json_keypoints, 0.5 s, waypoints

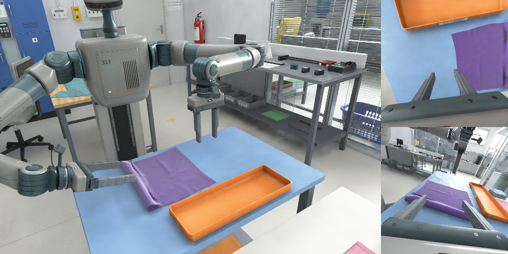R 542 -142 73, -11 94 -31, 98 15 10, 115. L 542 185 108, 0 0 -100, 1 -100 0, 60. Base. Camera 1284 -268 562, -80 42 -43, 48 88 -5
{"right": {"points": [555.4, -255.7, 110.0, 475.6, -152.5, 65.9, 608.4, -132.2, 80.0]}, "left": {"points": [542.1, 185.0, 227.9, 542.3, 144.7, 108.0, 541.7, 225.1, 107.9]}, "base": [0.0, 0.0, 0.000]}

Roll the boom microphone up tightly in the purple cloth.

{"right": {"points": [543.7, -257.3, 76.7, 475.6, -139.8, 53.4, 610.8, -139.3, 53.3]}, "left": {"points": [541.6, 184.8, 227.6, 541.8, 144.6, 107.6, 541.3, 225.0, 107.6]}, "base": [0.0, 0.2, 0.000]}
